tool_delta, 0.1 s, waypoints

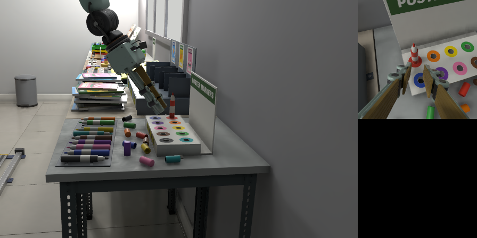R -59 306 1253, 58 81 -4, -20 9 -98, 32. Base. Camera 388, 1 27 96, 100 -4 0

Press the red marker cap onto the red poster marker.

R489533488500475516500 B500500500
